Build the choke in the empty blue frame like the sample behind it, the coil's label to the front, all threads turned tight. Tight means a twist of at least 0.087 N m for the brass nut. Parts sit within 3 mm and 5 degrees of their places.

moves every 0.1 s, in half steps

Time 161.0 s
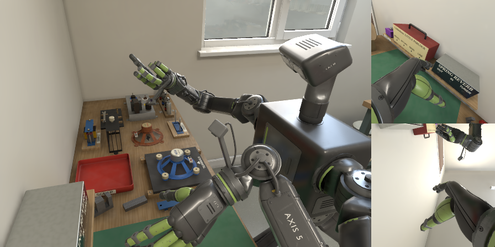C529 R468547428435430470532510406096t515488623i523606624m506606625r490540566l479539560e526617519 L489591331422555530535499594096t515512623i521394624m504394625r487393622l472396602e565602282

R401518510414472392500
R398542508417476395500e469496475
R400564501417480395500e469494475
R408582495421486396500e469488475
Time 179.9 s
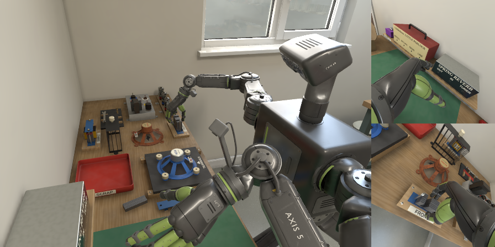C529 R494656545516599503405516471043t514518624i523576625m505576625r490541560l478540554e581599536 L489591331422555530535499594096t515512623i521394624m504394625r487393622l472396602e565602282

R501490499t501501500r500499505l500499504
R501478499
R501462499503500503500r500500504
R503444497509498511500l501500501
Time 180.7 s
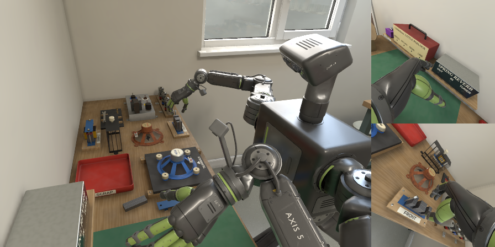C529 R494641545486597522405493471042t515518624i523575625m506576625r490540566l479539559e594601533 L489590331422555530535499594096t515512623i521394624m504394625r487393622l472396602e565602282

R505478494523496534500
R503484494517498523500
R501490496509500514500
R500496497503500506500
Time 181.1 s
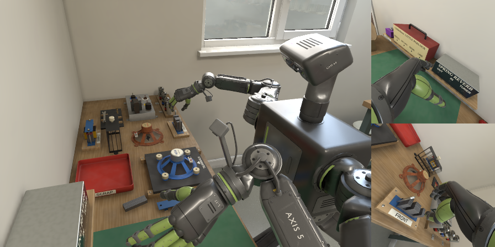C529 R494638545471590532407482468042t515518624i523575625m506576625r490540566l479539559e603605529 L489591331422555530535499594096t515512623i521394624m504394625r487393622l472396602e565602282

hold
hold
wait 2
R503498484503492497500t500493500i500507500m500506500
R510500468504484493500t500486500i500514500m500514500
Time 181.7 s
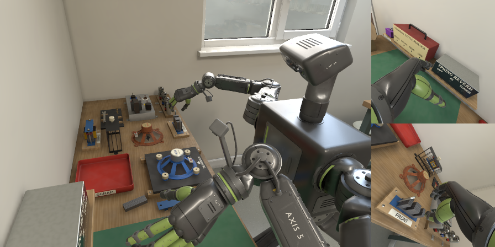C529 R494638545471590532407482468042t515518624i523575625m506576625r490540566l479539559e604605529 L489591331422555530535499594096t515512623i521394624m504394625r487393622l472396602e565602282

R517500445506470487500
R522500428510456483500e499494501
R526498415512446478500e493494505
R527496408512440475500e479486511
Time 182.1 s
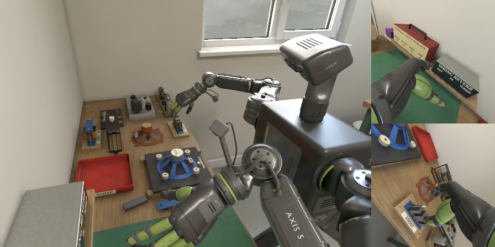C529 R499638530473591530421497439069t515505624i523589625m506589625r490540566l479539559e603603530 L489590331422555530535499594096t515512623i521394624m504394625r487393622l472396602e565602282

R527496408512436475500e471482514
R527496411512436475500e461484516
R526494415512436475500e451484518
R524494417510436477500e443484518
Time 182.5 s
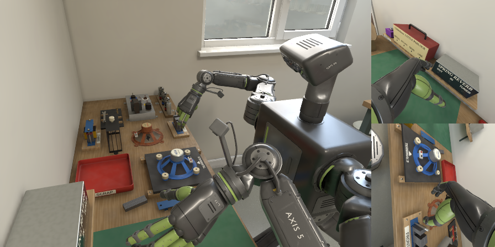C529 R505638511476593527459515410070t515504624i523589625m506589625r490540566l479539559e596600533 L489590331422555530535499594096t515512623i521394624m504394625r487393622l472396602e565602282

R524494420509436476500e434486519
R524494420509434478500e426490516
R522494422509434478500e419490515
R522494425509436478500e409492512
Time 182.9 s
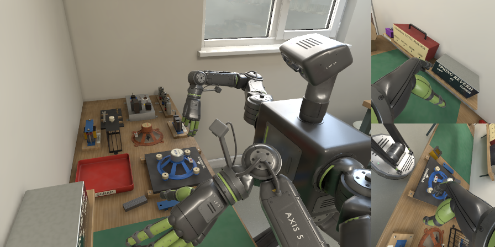C529 R511637493479595523510525404070t515504624i523589625m506589625r490540566l479539559e580597536 L489591331422555530535499594096t515512623i521394624m504394625r487393622l472396602e565602282

R523494424508436480500
R523494427506434481500
R522494428506434481500
R522496428506436481500
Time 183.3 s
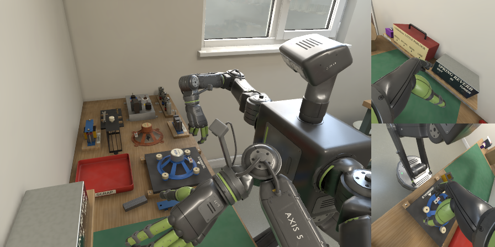C529 R516636477483597519558526423070t515504624i523589625m506589625r490540566l479539559e558595536 L489591331422555530535499594096t515512623i521394624m504394625r487393622l472396602e565602282

R522496431505434483500
R521498432505434483500
R521498432503434484500
R522498434502434486500
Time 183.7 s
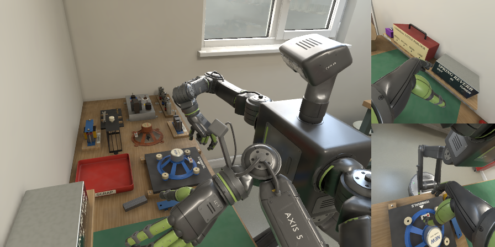C529 R520636462487598515591518463070t515504624i523589625m506589625r490540566l479539559e532596527 L489591331422555530535499594096t515512623i521394624m504394625r487393622l472396602e565602282

R521498435504434487500e393498424 Le500502500
R520500437504432487500e397500414
R521500438501432487500e408504403
R523502439501434487500e416506399
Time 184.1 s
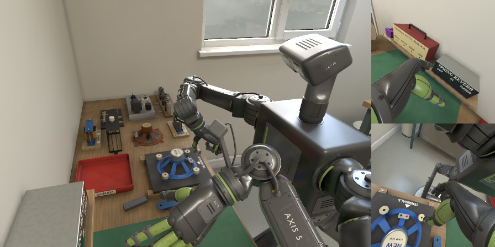C529 R525636448490599511599509513070t515504624i523589625m506589625r490540566l479539559e510596508 L489591331422555530535499594096t515512623i521394624m504394625r487393622l472396602e565602282

R520504442502434489500e430494393
R520506442499432489500e441470392
R520506445498432490500e455452392
R517508448498434490500e468442393
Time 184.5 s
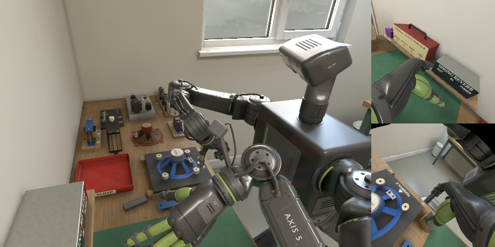C529 R529638435493600507580501561070t515504624i523589625m506589625r490540566l479539559e497591484 L489591331422555530535499594096t515512623i521394624m504394625r487393622l472396602e565602282

R515514451498434490500e479446392
R515516454497432492500e489444396
R515522460495432493500e498454401
R514526464495432493500e504464409
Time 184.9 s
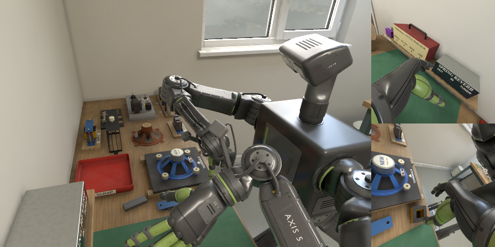C529 R532642424497600504539498592070t515504624i523589625m506589625r490540566l479539559e494579461 L489591330422555530535499594096t515512623i521394624m504394625r487393622l472396602e565602282

R511530473497438494500e503488425
R506532481496446496500e500510446
R504528490496462496500
R503518497497478497500
